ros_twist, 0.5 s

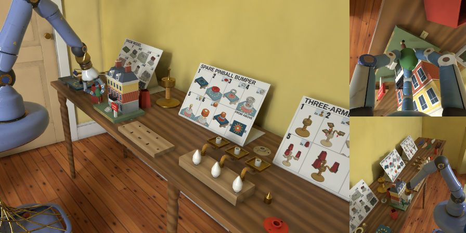R 538 96 104, 31 2 -95, 95 2 31, 32, tips 0 -23 146, 21 13 146, -21 12 146. Base. Camera -68 -1307 701, 57 69 -44, 79 -62 4

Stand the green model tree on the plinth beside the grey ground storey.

twist: {linear: {x: 0.017, y: 0.005, z: -0.015}, angular: {x: -0.03, y: 0.05, z: 0.00}}
gripper: {position: 0.017}
thumb: {thumb_x: 0.000, thumb_y: 0.000, thumb_z: 0.000}
index: {index_x: 0.000, index_y: 0.000, index_z: 0.000}
middle: {middle_x: 0.000, middle_y: 0.000, middle_z: 0.000}
cmd_vel: {linear: {x: 0.000, y: 0.000}, angular: {z: 0.000}}
